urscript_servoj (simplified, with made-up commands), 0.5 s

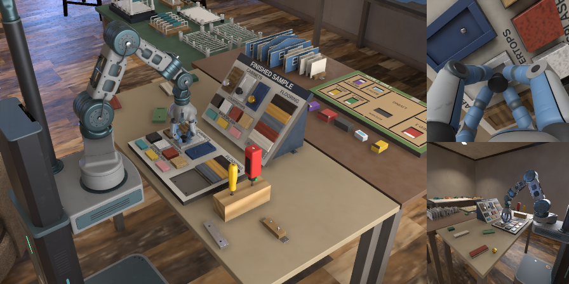R joints -68 73 22 119 0 38 -105, 460 123 52, 0 0 -100, -18 98 0, 28, tips 0 -23 158, 23 0 159, 0 24 158, -23 0 158. Torso joints 576. Base. Camera -379 -1206 1137, 48 66 -58, 80 -60 -1
servoj([-1.1804, 1.2732, 0.3889, 2.0842, -0.0031, 0.6695, -1.8394])
rq_move(211)
set_thumb([0.000, -0.023, 0.158])
set_index([0.023, 0.000, 0.159])
set_middle([0.000, 0.024, 0.158])
set_ring([-0.023, 0.000, 0.158])
set_torso([0.576])
set_base([0.000, 0.000, 0.0000])

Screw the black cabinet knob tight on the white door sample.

servoj([-1.1993, 1.2927, 0.3947, 2.0744, -0.0011, 0.6709, -0.7069])
rq_move(241)
set_thumb([0.000, -0.006, 0.149])
set_index([-0.004, 0.000, 0.143])
set_middle([0.000, -0.001, 0.143])
set_ring([0.003, 0.000, 0.143])
set_base([0.000, 0.000, 0.0004])
